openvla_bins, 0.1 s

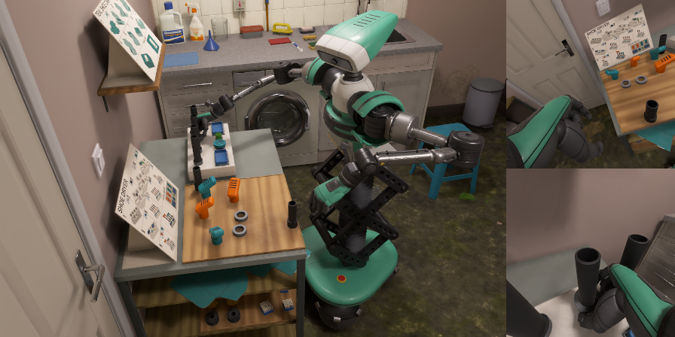R -270 -158 2014, -30 94 14, -78 -32 54, 32, tips 14 14 124, 15 78 126, 6 44 69, -10 41 61, -21 40 55. L 219 124 1328, -1 68 73, 96 -21 21, 29, tips 15 -16 125, 15 -77 126, 7 -44 74, -10 -41 66, -21 -39 59. Base. Camera 1118, -6 -81 -58

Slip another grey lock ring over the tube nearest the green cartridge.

128 128 129 129 139 136 44 128 128 128 128 128 128 128 128 128 128 128 128 128 128 128 128 128 128 128 128 128 78 128 128 128 128 128 128 128 128 128 128 128 128 128 128 128 128 128 128
